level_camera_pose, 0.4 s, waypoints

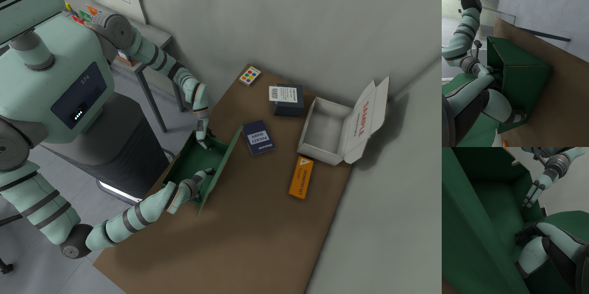R -42 778 214, 36 93 -8, 39 -7 92, 81, tips 15 -21 99, 18 87 105, 4 88 105. L -25 759 375, 56 81 -19, 37 -4 93, 15, tips 11 -23 104, 17 -51 104, 4 -51 105. Base. Camera 1574, 1 90 43, 100 -1 0
R489694304536593492539493592081t500500500i500500500m500500500 L494690344556581481537496593015t500500500i500500500m500500500 B500500500

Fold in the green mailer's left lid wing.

R486691306535593492538494592081t498509504i500502500m500501500 L493672347551584480532503595040t502510500i500486501m500485500
